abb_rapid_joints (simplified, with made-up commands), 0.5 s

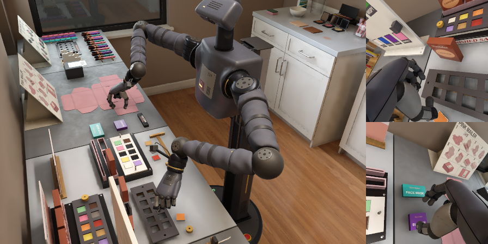R joints 102 63 -116 135 46 -87 110, 444 -280 169, 0 -1 -100, 84 -54 1, 42, tips 15 18 124, 23 75 126, 6 75 126, -10 41 66, -21 39 59. L joints 67 70 -90 128 33 -87 106, 448 333 101, 1 0 -100, -76 -65 -1, 24, tips 16 -20 106, 16 -74 108, 6 -44 74, -10 -40 66, -22 -39 59. Torso joints 720. Base. Camera 726 1104 1019, -34 -75 -56, -91 41 1
T_ROB_R: MoveAbsJ [101.5,63.3,-115.9,134.8,46.5,-87.0,109.7], v10, fine, tool0;
T_ROB_R: g_MoveTo 42.1;
T_ROB_R: Set_thumb [14.5,17.9,124.2];
T_ROB_R: Set_index [23.4,75.0,125.7];
T_ROB_R: Set_middle [6.3,75.1,125.7];
T_ROB_R: Set_ring [-9.7,40.5,65.8];
T_ROB_R: Set_little [-21.5,39.0,59.4];
T_ROB_L: MoveAbsJ [66.6,70.0,-90.1,128.0,33.1,-86.5,106.1], v10, fine, tool0;
T_ROB_L: g_MoveTo 23.8;
T_ROB_L: Set_thumb [16.3,-20.1,106.4];
T_ROB_L: Set_index [16.5,-73.9,107.9];
T_ROB_L: Set_middle [6.3,-43.9,74.1];
T_ROB_L: Set_ring [-10.3,-40.3,66.1];
T_ROB_L: Set_little [-21.7,-38.8,59.5];
Set_torso [720.3];
Set_base [0.0,0.0,0.0];

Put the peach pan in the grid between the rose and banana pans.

T_ROB_R: Set_thumb [14.6,17.7,124.2];
T_ROB_R: Set_index [23.4,75.5,125.6];
T_ROB_R: Set_middle [6.3,75.2,125.6];
T_ROB_R: Set_ring [-9.7,40.6,65.9];
T_ROB_R: Set_little [-21.3,38.9,59.4];
T_ROB_L: MoveAbsJ [56.3,63.5,-95.0,125.9,30.2,-98.6,137.2], v300, fine, tool0;
T_ROB_L: g_MoveTo 24.0;
T_ROB_L: Set_thumb [16.2,-20.0,107.0];
T_ROB_L: Set_index [16.5,-73.9,107.4];
T_ROB_L: Set_middle [6.3,-43.6,73.7];
T_ROB_L: Set_little [-21.1,-39.3,59.3];
